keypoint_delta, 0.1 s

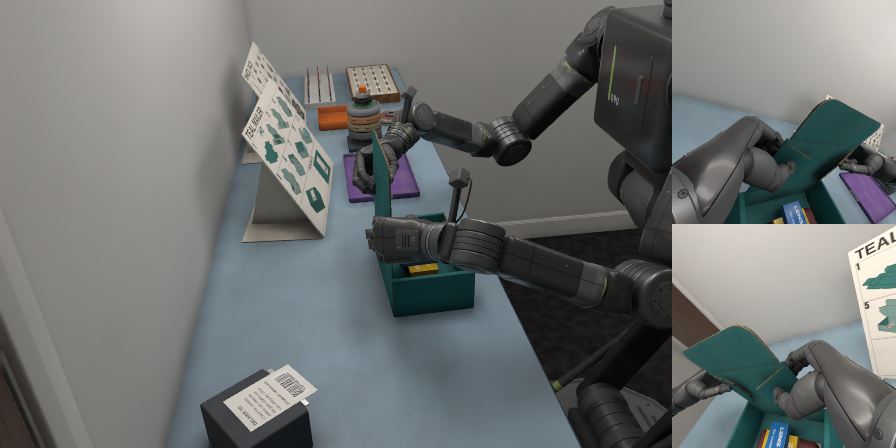R 40 537 1118, 6 37 -93, -100 0 -7, 11, tips 15 34 121, 22 59 124, 5 59 124, -10 43 56, -22 42 51. L 49 539 965, -8 37 93, 100 6 6, 1, tips 18 -37 122, 22 -53 125, 3 -52 124, -12 -53 120, -28 -51 109. Base. Camera 1617, -4 48 87, 100 8 0

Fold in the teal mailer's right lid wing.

R504501501528500503471500499t500483502i501517500m501517500r500498506l500499503 L499507502497502498506503499t495471486i497521489m502514492r500502499l500500500
